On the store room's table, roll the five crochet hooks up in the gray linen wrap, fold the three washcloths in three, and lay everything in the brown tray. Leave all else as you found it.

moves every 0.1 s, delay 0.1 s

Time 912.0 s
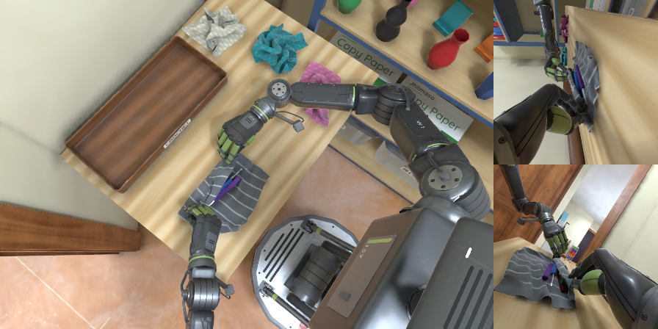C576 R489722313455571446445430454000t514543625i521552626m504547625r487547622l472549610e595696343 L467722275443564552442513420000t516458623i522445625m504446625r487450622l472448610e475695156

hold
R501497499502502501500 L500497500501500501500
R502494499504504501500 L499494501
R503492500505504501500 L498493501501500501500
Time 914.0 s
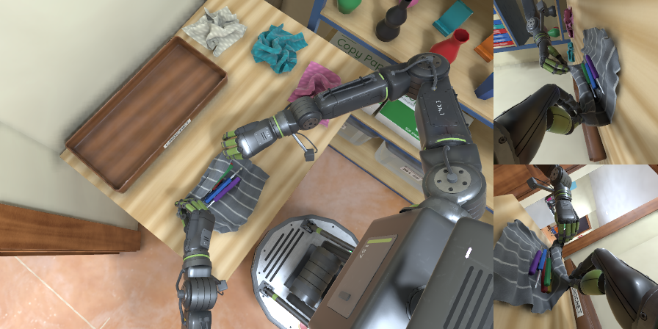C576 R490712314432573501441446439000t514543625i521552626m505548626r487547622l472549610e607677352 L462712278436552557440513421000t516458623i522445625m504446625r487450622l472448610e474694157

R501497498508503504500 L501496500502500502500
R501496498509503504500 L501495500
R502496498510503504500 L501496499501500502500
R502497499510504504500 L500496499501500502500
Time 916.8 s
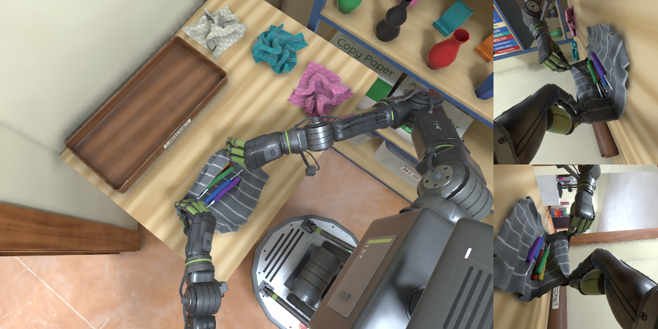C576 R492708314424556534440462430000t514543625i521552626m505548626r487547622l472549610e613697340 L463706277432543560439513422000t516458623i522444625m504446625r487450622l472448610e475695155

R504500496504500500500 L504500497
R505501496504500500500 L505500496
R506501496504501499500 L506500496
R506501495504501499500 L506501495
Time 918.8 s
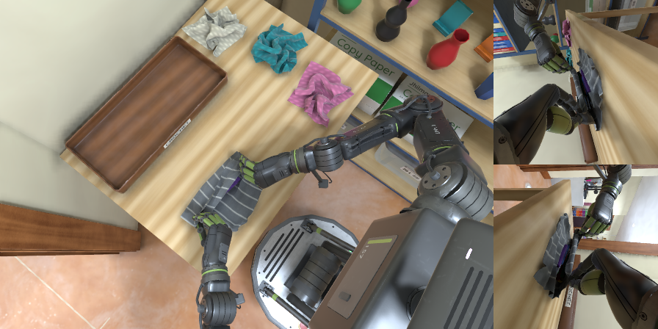C576 R501718307434560544436485424000t514543625i521552626m505548626r487547622l472549610e615700338 L472717270437554556441513421000t516458623i522444625m504446625r487450622l472448610e480697149

R502506498500500496500 L503506498497500496500
R502505498499500496500 L502506498498500496500
R501503499 L501503499499500498500
hold
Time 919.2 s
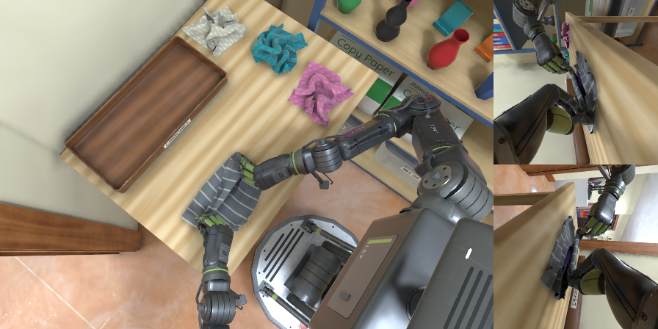C576 R502721306437564544436488424000t514543625i521552626m505548626r487547622l472549610e613700338 L474720269440559554441513420000t516458623i522444625m504446625r487450622l472448610e480696150

hold
hold
hold
R504500498 L503500498
R507500496 L505501496
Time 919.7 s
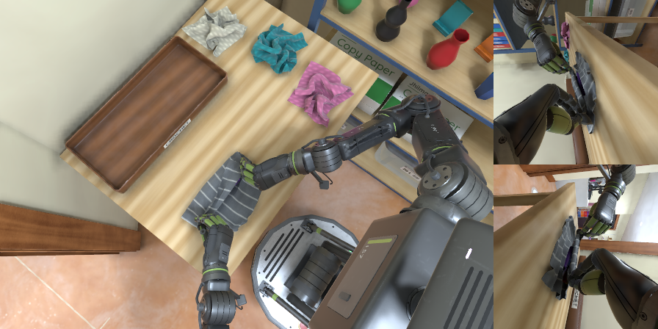C576 R502721306437564544436488424000t514543625i521552626m505548626r487547622l472549610e613700338 L474720269440559554441513420000t516458623i522444625m504446625r487450622l472448610e480696150

R507501495 L505501495499500499500
R506501496 L505501496
R505502497 L504502497
R504502499 L502502498
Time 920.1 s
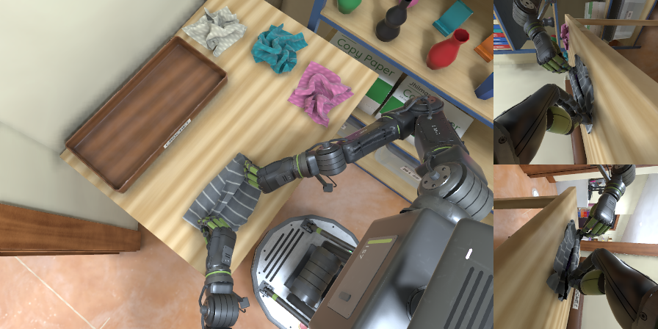C576 R505722304437564544436488424000t514543625i521552626m505548626r487547622l472549610e616701337 L476721267441560553441513420000t516458623i522444625m504446625r487450622l472448610e481696148

R502502499 L501502499499500499500
R501503500 L500503500
R500504500500500499500 L500504500499500499500
R500504500 L500504500499500498500
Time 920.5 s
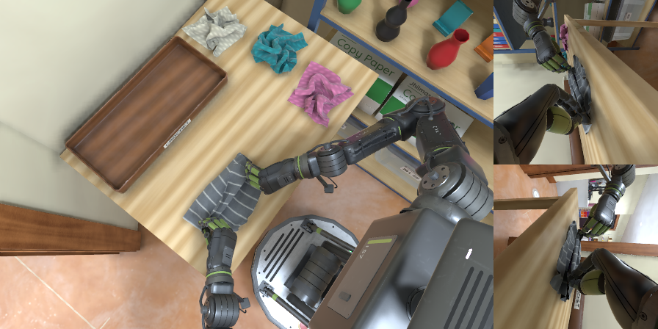C576 R506723304437564544436488424000t514543625i521552626m505548626r487547622l472549610e617701337 L476723267441561553442513420000t516458623i522444625m504446625r487450622l472448610e481696148

R500503500 L500503500
R501502500499500499500 L500502500499500499500
R500501500 L501501500499500499500
R499500501 L500500500499500499500
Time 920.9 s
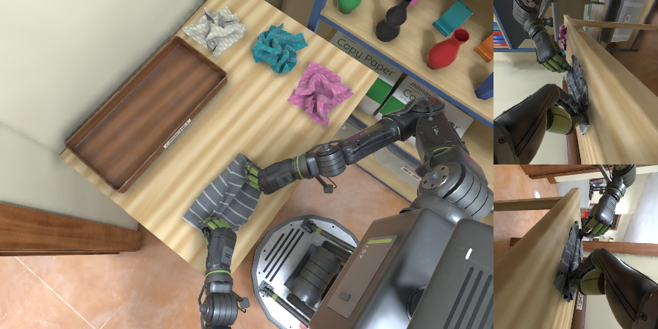C576 R506725304438566543435489425000t514543625i521552626m505548626r487547622l472549610e617701336 L476724267443563552442513420000t516458623i522444625m504446625r487450622l472448610e481696148

R498499501500499499500 L498500501499500499500
R497499502 L497499502
R497500503499500499500 L497499503500500499500
R496499504 L497499503
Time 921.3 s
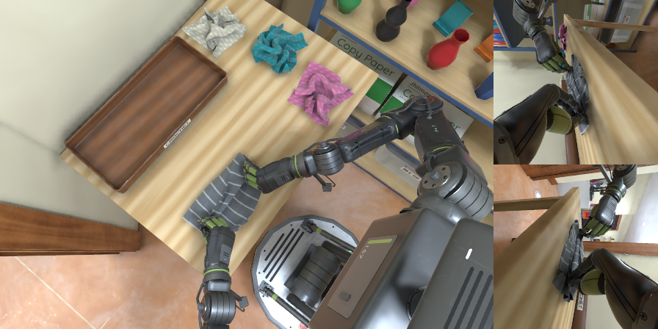C576 R505725305439566543436489424000t514543625i521552626m505548626r487547622l472549610e615700337 L475724268444565551442513420000t516458623i522444625m504446625r487450622l472448610e480696149

R495499504 L497499503499500499500
R494499504500500499500 L496499503
R494499505499500499500 L495499504
R494499505 L495500504
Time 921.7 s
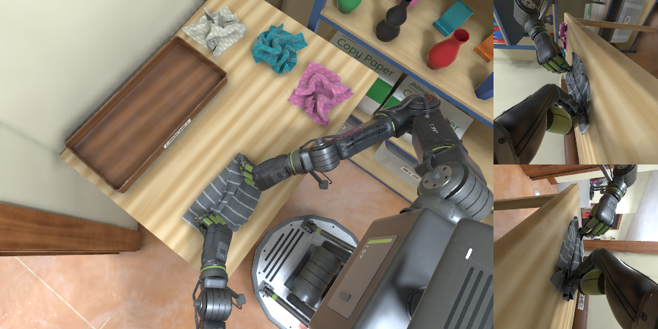C576 R502725306439568542435489424000t514543625i521552626m505548626r487547622l472549610e613700338 L473724269444566551442513419000t516458623i522444625m504446625r487450622l472448610e478696151

R496499503
hold
hold
hold
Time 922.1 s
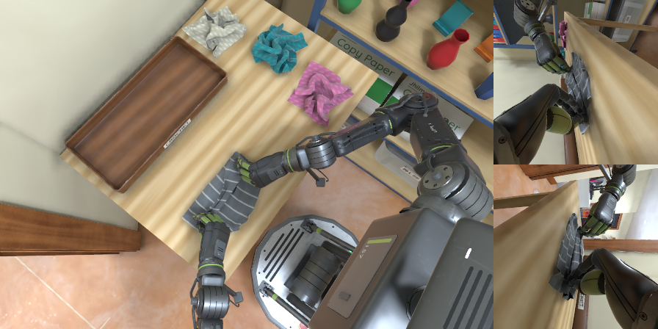C576 R501725307440568541435489424000t514543625i521552626m505548626r487547622l472549610e612700339 L472724270444566551442513420000t516458623i522444625m504446625r487450622l472448610e478696152

hold
hold
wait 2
R501495500500500502500 L500494499501500502500
R501491500501500504500 L500490499503500504500
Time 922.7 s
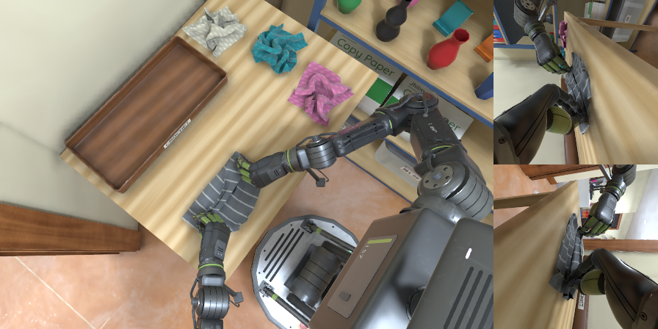C576 R501725307440568541435489424000t514543625i521552626m505548626r487547622l472549610e612700339 L472724270444566551442513420000t516458623i522444625m504446625r487450622l472448610e478696152

R501489499500500505500 L501488499504500505500
R501488499500500506500 L501488500503500504500
R501489500499501505500 L500489500502500504500
R500490500499501504500 L499489500502500503500
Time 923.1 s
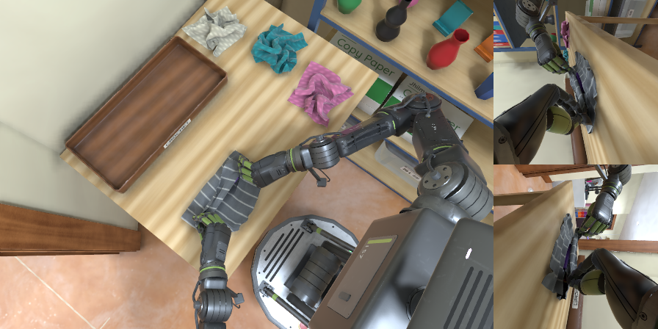C576 R501721307435564542436484424000t514543625i521552626m505548626r487547622l472549610e614699338 L472720270441560553441513420000t516458623i522445625m504446625r487450622l472448610e479696151

R500489500498500504500 L500489500502500502500
R500489500498500503500 L499489501
R499489502497500503500 L497489502
R497488503496500502500 L496488503
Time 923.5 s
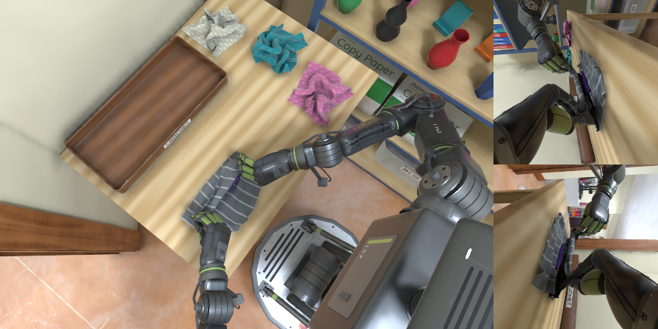C576 R501717307432561540437479426000t514543625i521552626m505548626r487547622l472549610e616699338 L472715270439557555441513420000t516458623i522445625m504446625r487450622l472448610e478695151

R494488505496499501500 L494487505
R491488507496499501500 L491488506499500499500
R490489508495499501500 L489488508499500498500
R489490509494500501500 L489489509499500498500
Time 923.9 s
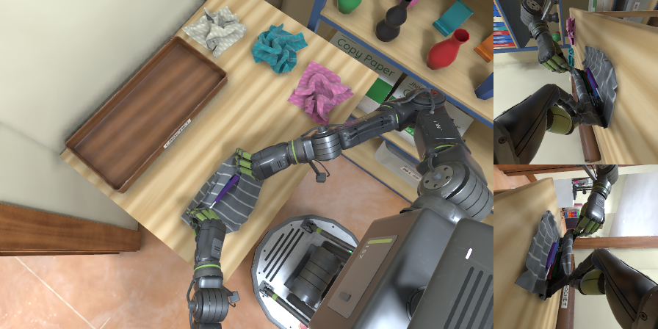C576 R498712309430562536438473426000t514543625i521552626m505548626r487547622l472549610e614696341 L469710272439557555441513420000t516458623i522445625m504446625r487450622l472448610e475693153

R489492509494500501500 L489492508498500498500
R489494509494499501500 L489495508498500498500
R490497509493499500500 L489497508498500497500
R490499509492499500500 L489498508498500497500
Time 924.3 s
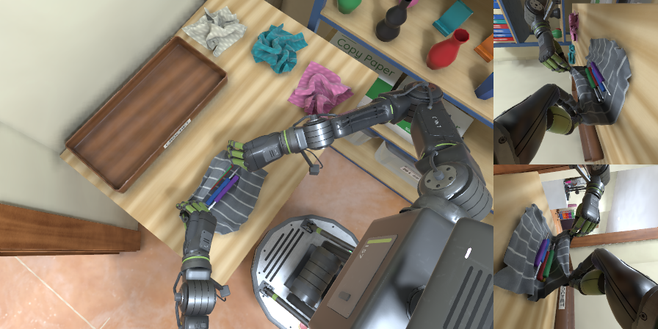C576 R493709313429564530439466429000t514543625i521552626m505548626r487547622l472549610e611693344 L464707276441561553441513420000t516458623i522445625m504446625r487450622l472448610e470690158

R489500509491498499500 L488499508497500496500
R489500509491498499500 L488500509496500495500
R489500509491498499500 L488500509496500494500
R489501509490498498500 L489500509496500493500
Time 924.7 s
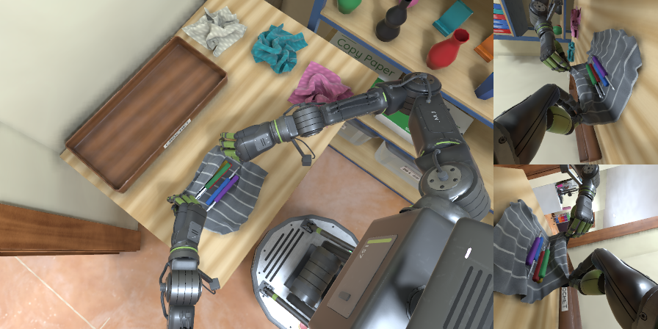C576 R487709317430569519440457433000t514543625i521552626m505548626r487547622l472549610e606687348 L458708280446568550442513419000t516458623i522445625m504446625r487450622l472448610e466687164

R489500509490498498500 L488501508495500493500
R490501509490498498500 L489501508495500494500
R491503509490498498500 L489502507495500494500
R491504509490498498500 L490503508496500494500
